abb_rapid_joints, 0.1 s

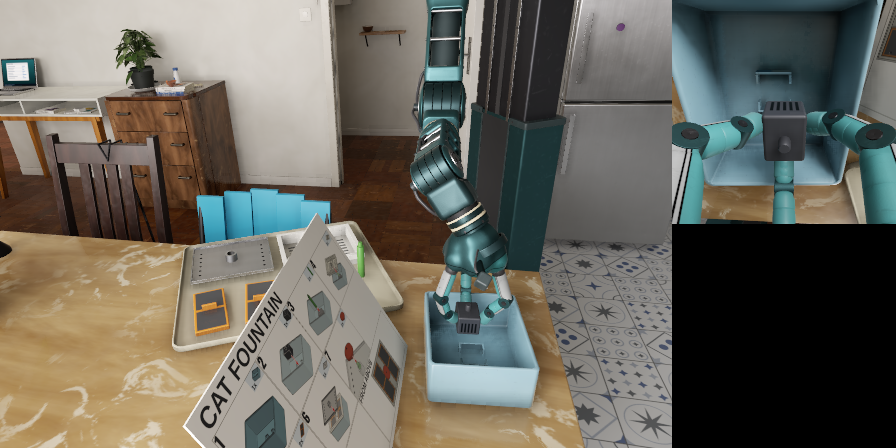R joints -61 26 63 37 -74 109, 256 445 100, 1 -1 -100, 59 -81 1, 37, tips 0 -27 152, 24 14 152, -23 13 151. Torso joints 784. Base. Camera 614 988 592, -22 -86 -46, -96 28 -6
MoveAbsJ [-61.0,26.4,63.4,36.7,-74.1,109.5], vmax, fine, tool0;
g_MoveTo 37.2;
Set_thumb [0.0,-26.8,151.8];
Set_index [23.7,13.7,151.8];
Set_middle [-23.0,13.3,151.3];
Set_torso [783.8];
Set_base [0.0,0.0,0.0];

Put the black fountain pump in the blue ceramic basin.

MoveAbsJ [-62.7,29.2,55.0,37.7,-68.0,107.1], vmax, fine, tool0;
g_MoveTo 22.7;
Set_thumb [0.0,-11.3,145.8];
Set_index [4.8,1.3,141.9];
Set_middle [-4.5,2.7,142.5];
